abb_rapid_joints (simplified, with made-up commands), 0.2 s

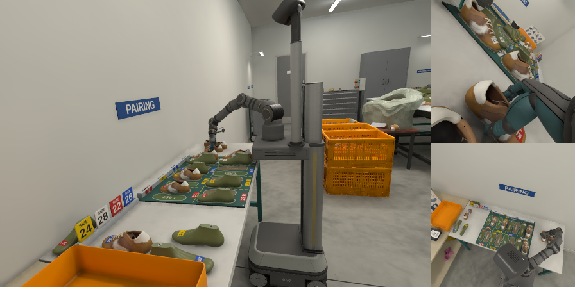R joints 44 67 26 64 8 71 -124, 494 -149 20, 0 0 -100, -1 100 0, 46, tips 12 2 105, 18 58 106, 4 65 106. Torso joints 586. Base. Camera 38 1365 464, 27 -93 -24, -96 -25 -9
MoveAbsJ [44.3,67.0,26.0,64.0,8.0,71.1,-123.7], v10, fine, tool0;
g_MoveTo 46.4;
Set_thumb [12.4,2.4,104.8];
Set_index [18.0,58.1,105.8];
Set_middle [3.6,64.9,105.6];
Set_torso [586.5];
Set_base [0.0,0.0,0.0];

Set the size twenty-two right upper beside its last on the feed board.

g_MoveTo 28.4;
Set_thumb [13.5,15.7,104.3];
Set_index [17.5,53.8,104.2];
Set_middle [3.7,60.2,104.5];
